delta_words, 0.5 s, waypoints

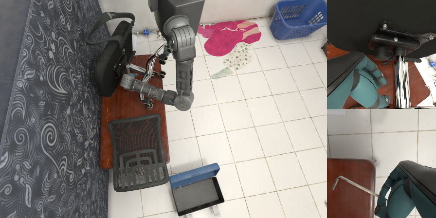R 7 1435 1009, -45 49 -75, 17 87 47, 0, tips 18 38 106, 19 51 108, 7 44 65, -10 42 58. L -190 1173 676, 53 62 58, 82 -55 -17, 22, tips 15 -29 124, 21 -66 126, 4 -66 125, -12 -66 122. Base. Camera 1839, 1 94 34, 100 -1 0

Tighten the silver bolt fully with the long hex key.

R left 1 up 21 near 1 tipaway 0t502517489i504484488m500501499r500501498 L right 0t500500500i500500500m500500499r500501500 B500500500
